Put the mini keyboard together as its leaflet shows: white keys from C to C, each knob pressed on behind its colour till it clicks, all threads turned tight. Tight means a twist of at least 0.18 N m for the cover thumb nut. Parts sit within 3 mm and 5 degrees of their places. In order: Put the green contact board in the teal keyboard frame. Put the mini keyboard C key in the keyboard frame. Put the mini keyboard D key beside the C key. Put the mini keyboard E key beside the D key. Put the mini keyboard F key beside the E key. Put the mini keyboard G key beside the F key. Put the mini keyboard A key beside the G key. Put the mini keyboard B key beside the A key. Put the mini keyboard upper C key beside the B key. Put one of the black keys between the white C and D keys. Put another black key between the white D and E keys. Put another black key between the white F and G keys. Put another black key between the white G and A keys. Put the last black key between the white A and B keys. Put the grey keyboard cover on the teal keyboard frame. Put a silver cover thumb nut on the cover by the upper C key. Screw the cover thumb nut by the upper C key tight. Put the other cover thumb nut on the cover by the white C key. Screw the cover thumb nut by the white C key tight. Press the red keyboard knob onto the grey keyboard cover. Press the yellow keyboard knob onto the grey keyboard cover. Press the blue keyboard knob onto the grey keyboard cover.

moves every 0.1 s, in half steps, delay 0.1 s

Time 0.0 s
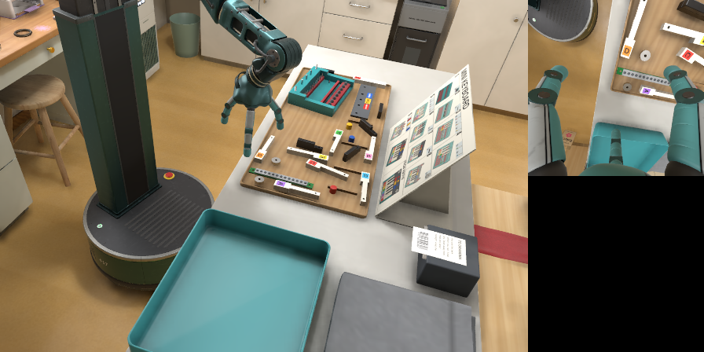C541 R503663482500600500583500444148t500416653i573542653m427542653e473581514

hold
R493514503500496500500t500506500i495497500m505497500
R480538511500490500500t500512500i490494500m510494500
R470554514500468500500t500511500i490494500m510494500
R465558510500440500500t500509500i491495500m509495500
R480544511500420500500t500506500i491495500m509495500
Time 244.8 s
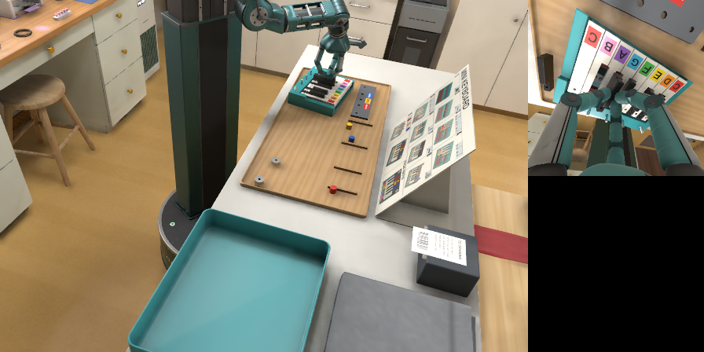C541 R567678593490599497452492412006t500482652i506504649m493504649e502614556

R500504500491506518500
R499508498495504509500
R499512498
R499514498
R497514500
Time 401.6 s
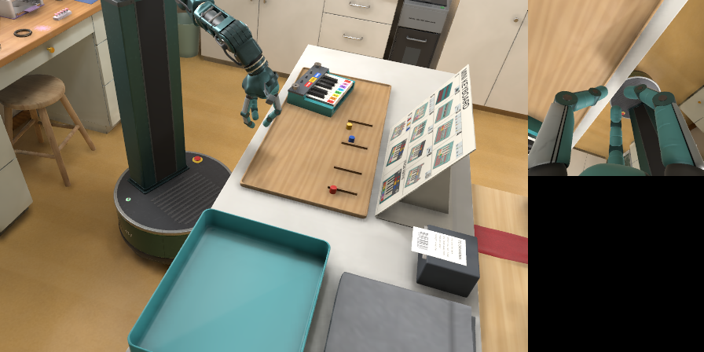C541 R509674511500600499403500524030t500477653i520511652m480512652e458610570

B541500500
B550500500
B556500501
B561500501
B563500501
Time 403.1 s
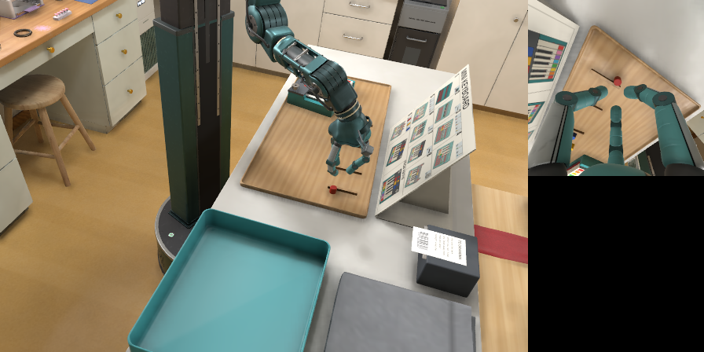C541 R561675466499600500403499523030t500477653i520511652m480512652e509610526

hold
hold
hold
hold
hold
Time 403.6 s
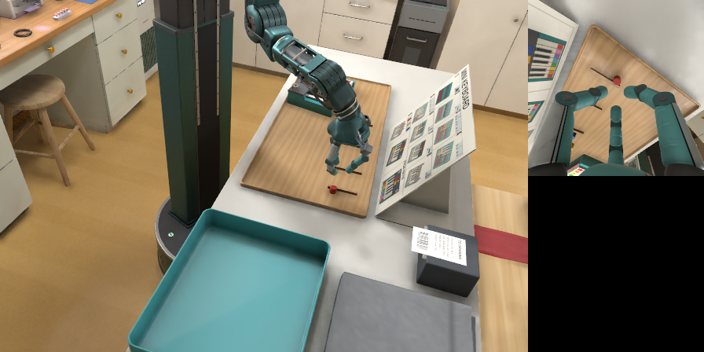C541 R560675466499600500403499523030t500477653i520511652m480512652e508610526

hold
R496516501
R494534499502500499500
R496544498
R499548498
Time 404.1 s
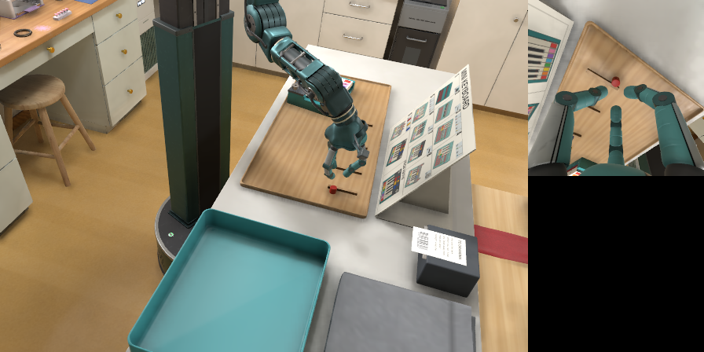C541 R560679466500600500403500523030t500477653i520511652m480512652e508610526

R499546498
R500538500
R500528500
R498520501
R491510502
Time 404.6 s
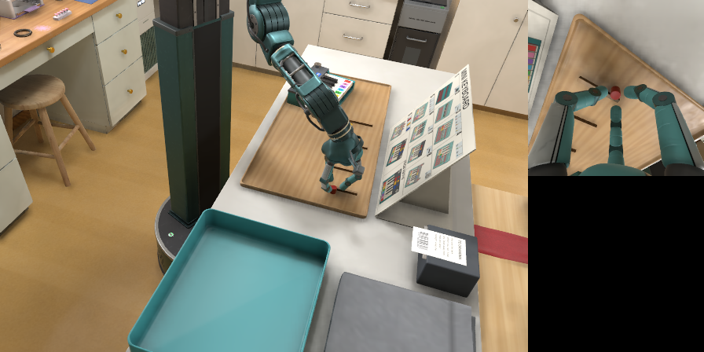C541 R559690466500600500403500523030t500477653i520511652m480512652e510608522

R485502504
R481500505
R483500504
R491502502
R500504500
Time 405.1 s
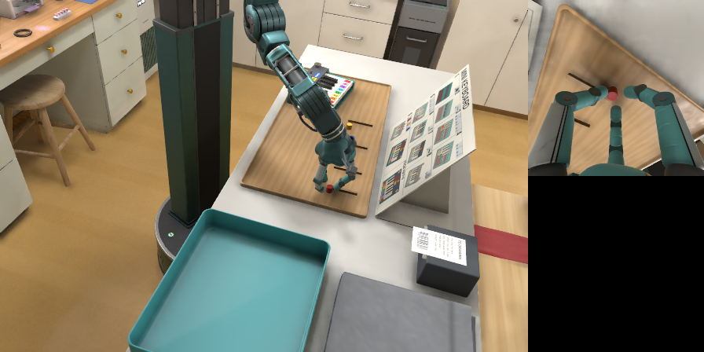C541 R555691467500600500403500523030t500477653i520511652m480512652e508609524

R503506500
R502506499
hold
R500500500
hold
hold
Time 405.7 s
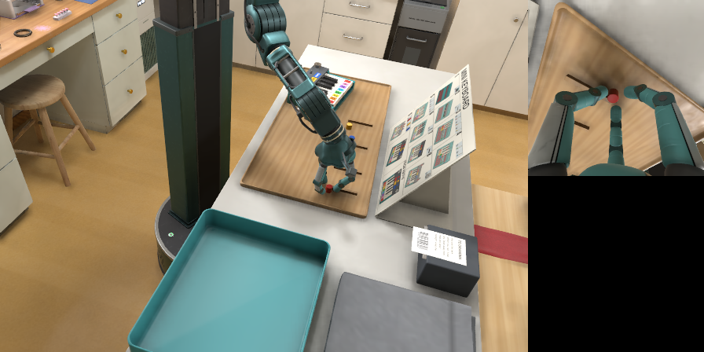C541 R556692467500600500403500523030t500477653i520511652m480512652e508609524

Rt500503500i498499501m501499501
Rt500509500i494496501m506496501
Rt500511500i490494500m510494500
Rt500504498i494497497m506497497
Rt500513493i482490489m518490489
Rt500521488i474485482m526485482
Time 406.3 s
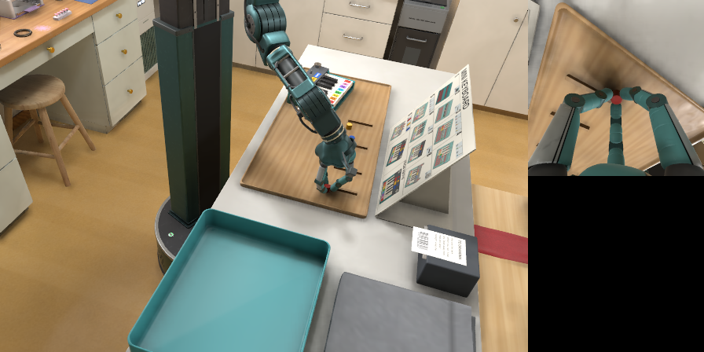C541 R556692467500600500403500523015t500485652i513508652m486508652e508609524

Rt500526484i469482475m532482475
Rt500527482i467481472m534480472
Rt500527482i466480471m535480471
hold
hold
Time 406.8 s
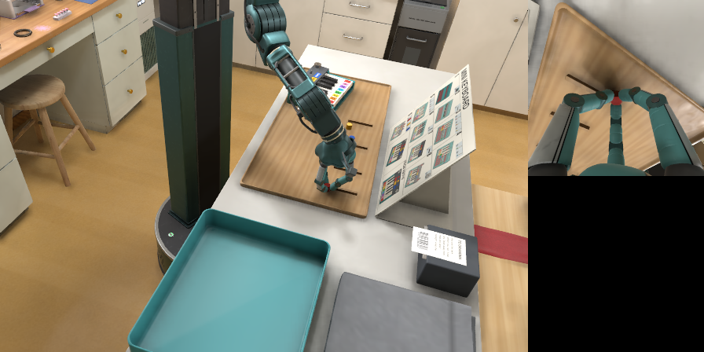C541 R556692467500600500403500523011t500487651i512507651m487508651e508609524

R500472500
R500442503
R498422523500490500500
R496418549500478500500
R492446586500460500500
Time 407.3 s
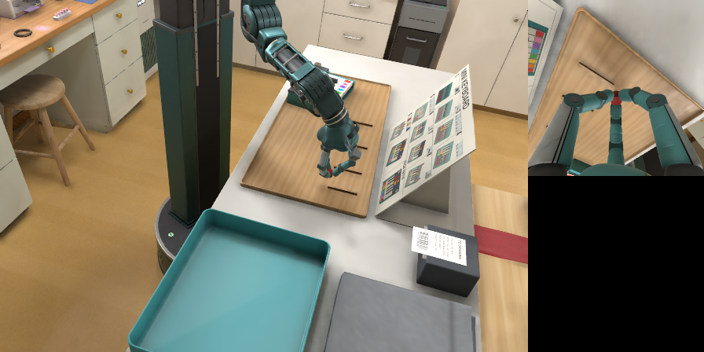C541 R556679470500600500402500518011t500487651i512507651m487508651e506611528

R491480616501442502500
R489498630501436502500
R490502631501434502500
R490502631503434500500
R490502631503436500500
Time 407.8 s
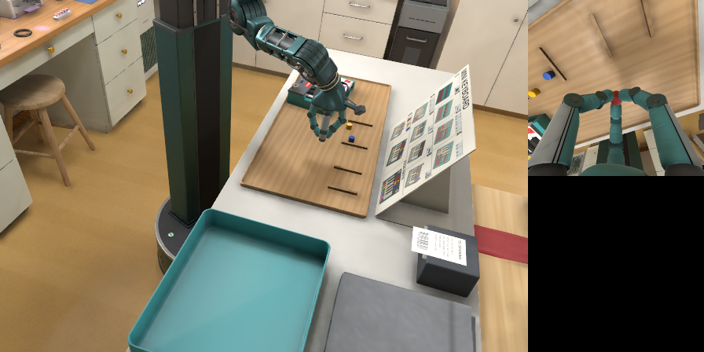C541 R553674502500600499407499464011t500487651i512507651m487508651e496614546

R489502632502436499500
R489502632503434500500
R489502632503434500500
R490502631503434500500
R489502632503434500500
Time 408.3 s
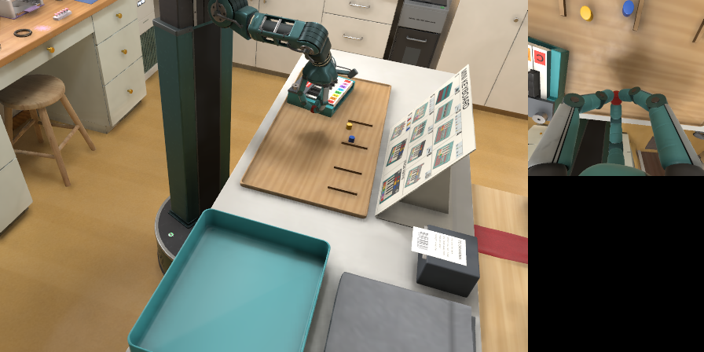C541 R549674541500600499449499414011t500487651i512507651m487508651e481613555

R490500631503436500500
R489502632503436500500
R490502631504436499500
R490502621503440500500
R492502607503446500500
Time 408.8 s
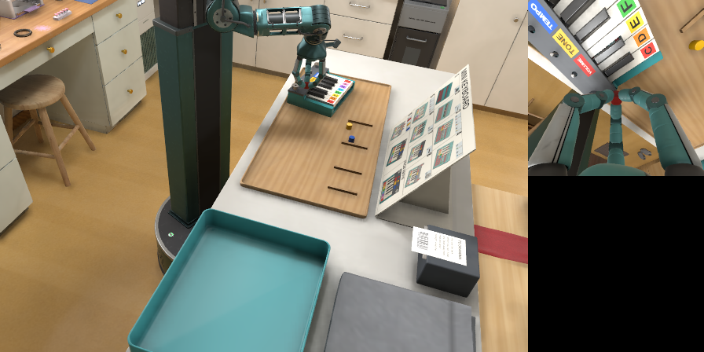C541 R546674576500600498506498400011t500487651i512507651m487508651e483613546

R493504583504458502500
R494506559504472502500
R495504532503486500500
R499500511
hold
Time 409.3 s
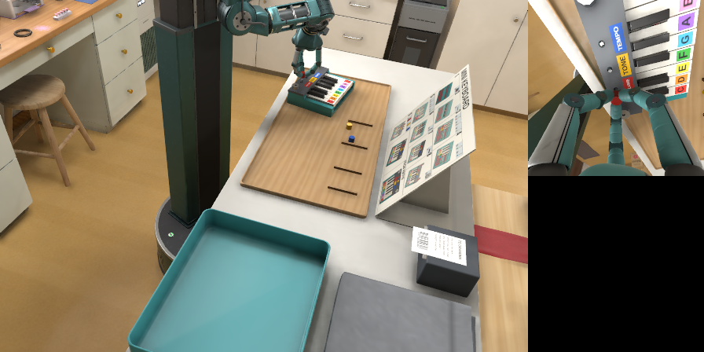C541 R545675589500600499528499404011t500487651i512507651m487508651e489614546

hold
R499508498501500502500
R500514497
R502516499503500500500
R500514500
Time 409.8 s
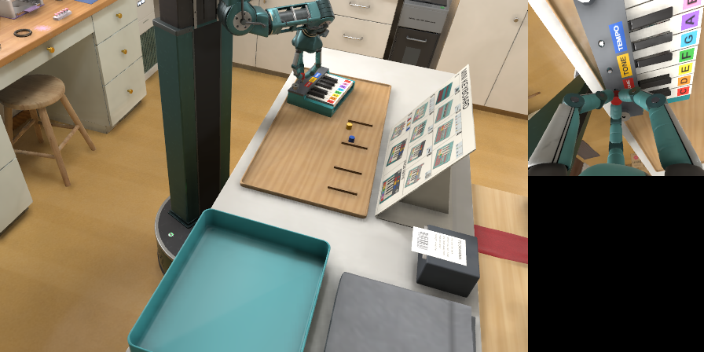C541 R545677589500600500529500404011t500487651i512507651m487508651e489614547

R500512500500500500500
R500508500
R500504500
R500502500
hold
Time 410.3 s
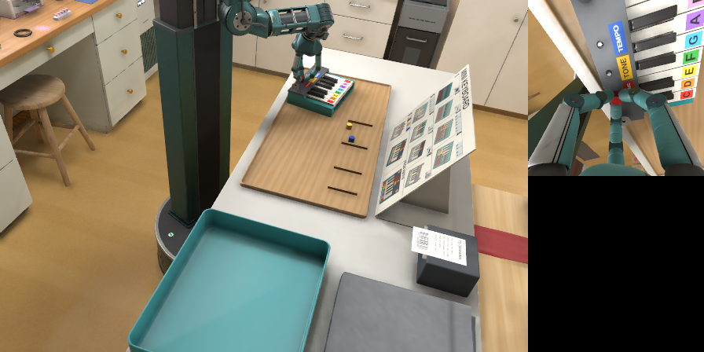C541 R545679589500600501529501404011t500487651i512507651m487508651e490614547

hold
R498506501
R498512501i466481472m534479470
R500514500
R500520500
R500522500i466481472m534479472
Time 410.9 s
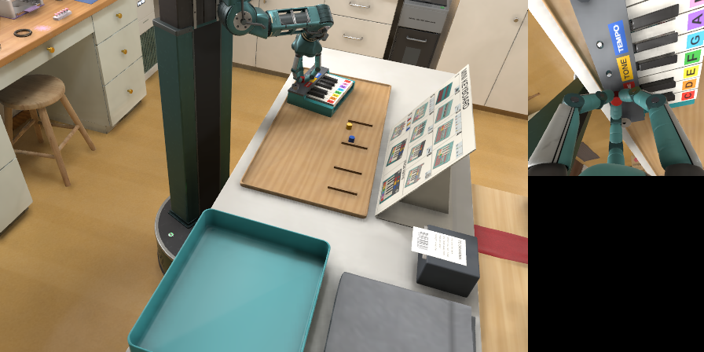C541 R545680589500600501529501404011t500488650i512507651m487508651e490614547

R498522501i466480471
hold
hold
R500512500
R499502498
R498498501
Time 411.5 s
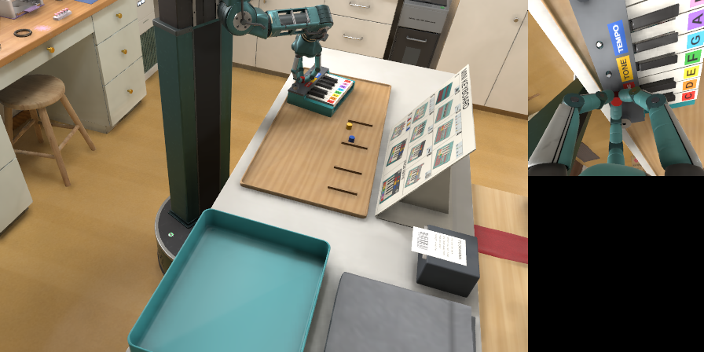C541 R545680589500600501529501404011t500488650i512507651m487508651e490614547

R498496501
Rm535480470
hold
hold
R498500501t500515492i481489488m520489488
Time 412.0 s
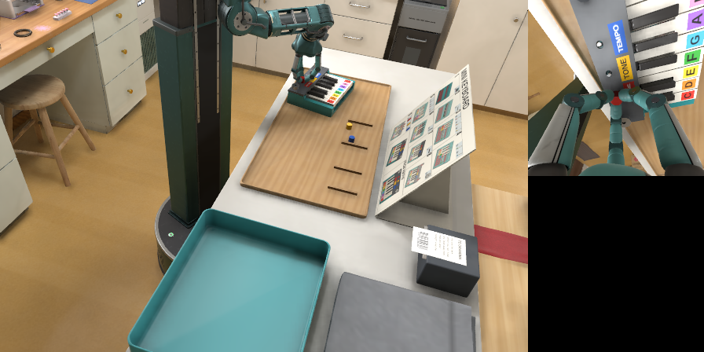C541 R545680589500600501529501404011t500488651i512507651m487508651e490614547

R498502501t500499500i499500500m501500500
Ri501500500m499500500
Rt500499500i501500500m499501500
Rt500499499i501500499m499501499
R500502500t500498500i501501500m498501500
Rt500497500i501501500m498501500
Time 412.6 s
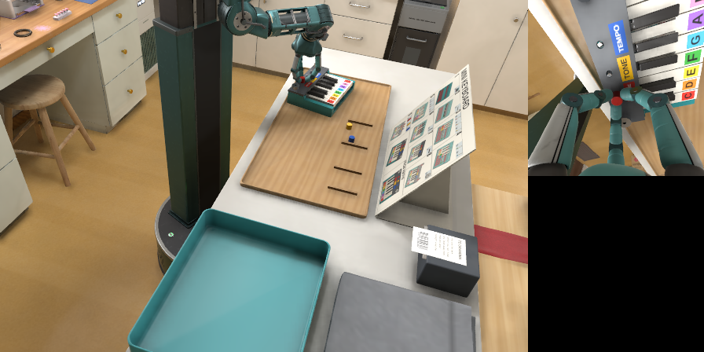C541 R545680589500600501529501404017t500485651i515508652m484509651e490614547

Rt500498500i501501499
Ri501500500m500500499
R500488500i501501500m501500500
R502478496500502500500t500498501i502501501m500500501
R513476482500514500500t500497502i502501501m499501501
R528478462500532500500i502501501
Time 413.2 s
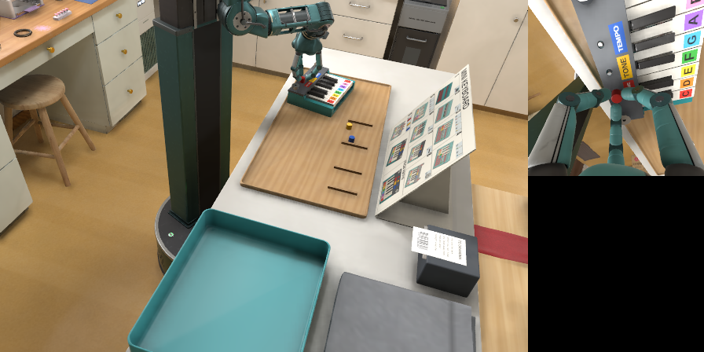C541 R546677588500600501527501404021t500482651i517510652m483510652e489614547

R551486436500556500500t500498500
R569496413498574501500t500499500
R577500402498584501500t500499500
R581502396497588500500
R579502395497588500500m499500500
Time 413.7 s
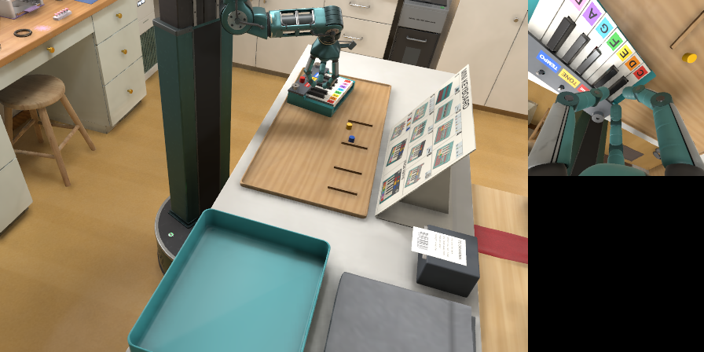C541 R562674567499600501465501406025t500479652i518510652m482510652e491614549

R579502397499586498500
R572510408497578500500
R562518421497568500500
R538532451496542498500
R515542480496518498500
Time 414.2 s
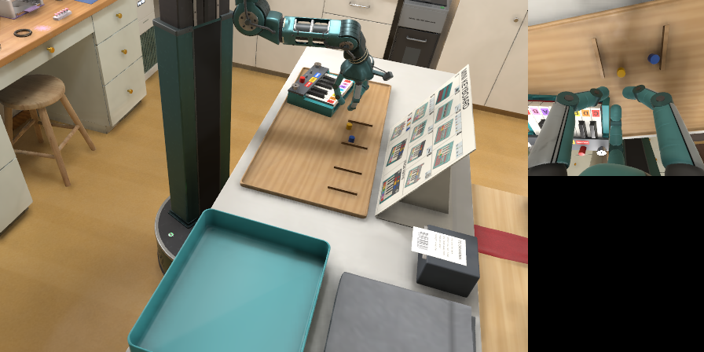C541 R581677543499600502412500453025t500479652i518510652m482511652e502614547

R505528496
R500508500
hold
hold
R498516501t500498500i502501500m498501500
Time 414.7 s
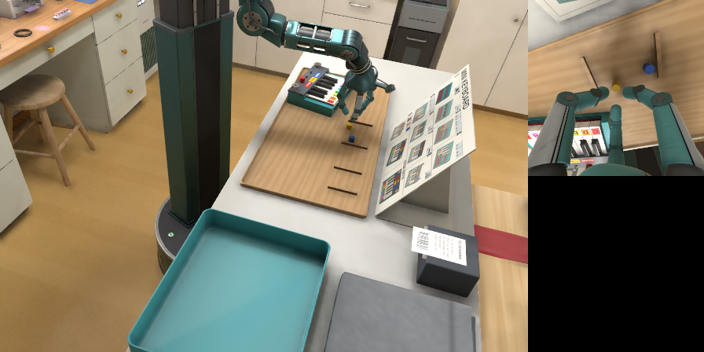C541 R582682542500600500410500456025t500479652i518510652m482511652e502614547

R497532503502502499500
R497538503i502501500
R498536501
R500528500
R500518500
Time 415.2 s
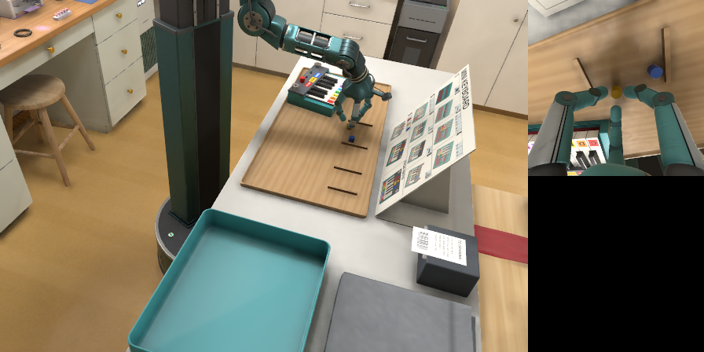C541 R581690542500600501410500457030t500477652i520511653m480512652e503614547

R500508500
hold
hold
Rt500505500i495497500m504497500
Rt500511500i490494500m509495500
Rt500509500i493496500
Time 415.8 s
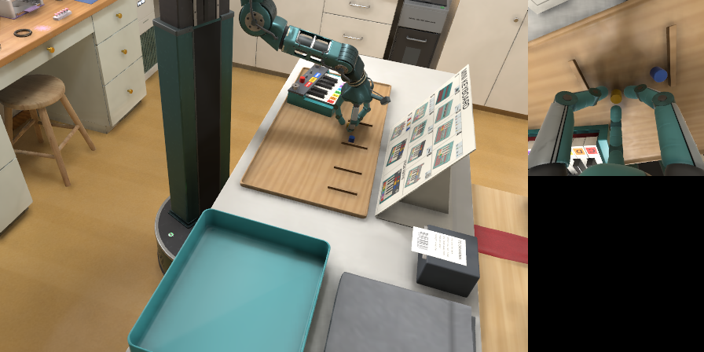C541 R581692542500600501410500457028t500478652i519511653m480511652e504613546

Rt500508497i489494495m511494495
Rt500517489i476486483m523487484
Rt500526483i467481473m532482474
Rt500524484i469482474m530483476
Rt500526483i466480471m532482473
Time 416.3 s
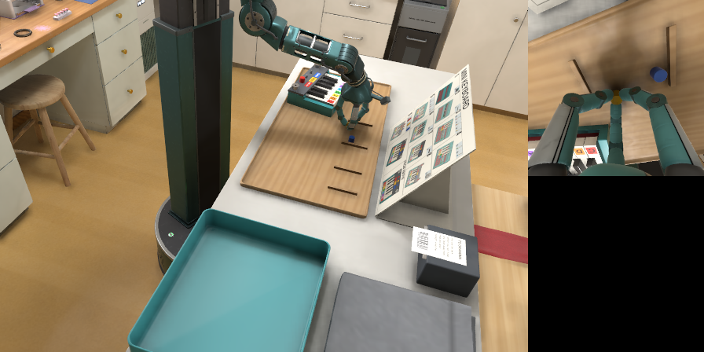C541 R581692542500600501410500457012t500487651i513507652m488507651e504613546

Ri466480470m533481472
Rt500526483
hold
R500484500
R500458500
R493432508500496500500
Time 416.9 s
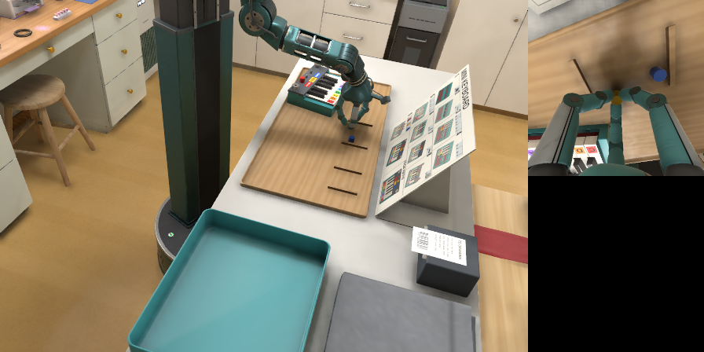C541 R581690542500600501410501457011t500487651i512507652m488507651e503614547

R486412521500490500500
R472422551500476500500
R451460586498460501500
R439488609498450501500
R435498617501448502500
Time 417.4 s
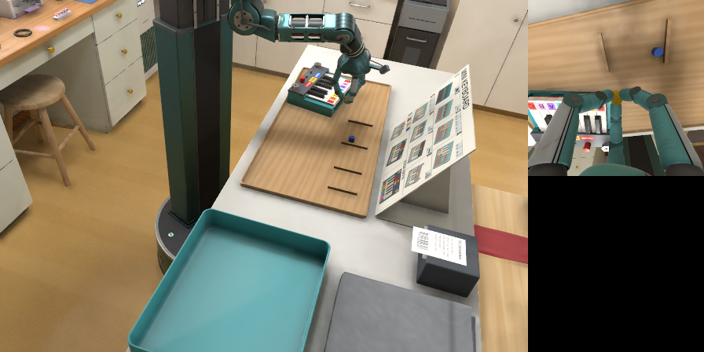C541 R573673556501600500422500438011t500487651i512507652m488507651e492614549

R435502617501446502500
R437502616501446502500
R437502610503450500500i465480469
R442502601503454500500
R453506582503462500500
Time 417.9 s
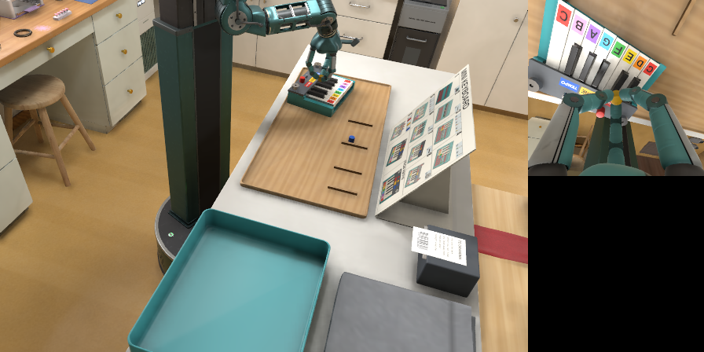C541 R558673584501600499456500410011t500487651i512507652m488507651e487614546

R467512560501472502500
R481512536501482502500
R491506515
hold
R500500500
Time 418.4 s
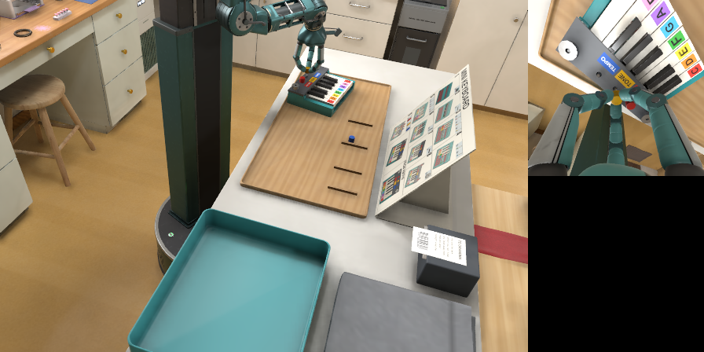C541 R550675597501600499477500403011t500487651i512507652m488507651e489614545

hold
R501502502501500502500
R504508502
R504512502
R500514500
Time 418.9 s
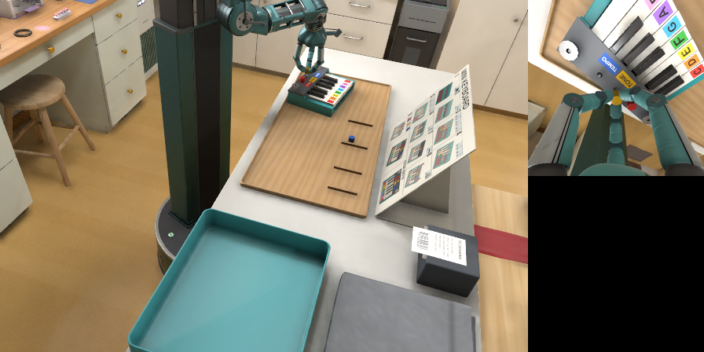C541 R550676598500600500477500403011t500487651i512507652m488507651e490614546

R499512498
R499510498
R500506500
hold
hold
